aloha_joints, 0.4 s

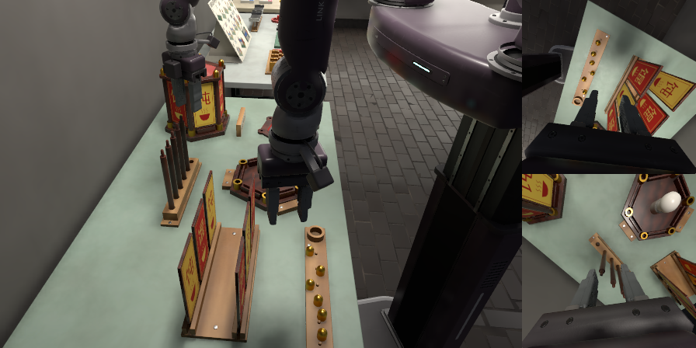R joints 12 56 21 71 0 32 -56, 518 -289 234, 0 0 -100, -69 72 0, 42. L joints -9 39 32 105 0 3 -84, 375 140 230, 1 0 -100, 100 -4 1, 40. Torso joints 977. Base. Camera 510 582 646, -16 -79 -59, -98 19 1
[-0.154, 0.681, 0.563, 1.828, 0.005, 0.060, -1.458, 0.42, 0.216, 0.976, 0.372, 1.237, 0.002, 0.556, -0.984, 0.45, 0.977, 0.000, 0.000, 0.000]

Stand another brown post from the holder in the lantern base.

[-0.154, 0.681, 0.564, 1.829, 0.006, 0.060, -1.459, 0.42, 0.213, 1.233, 0.312, 1.010, 0.003, 0.577, -0.981, 0.45, 0.977, 0.000, 0.000, 0.000]
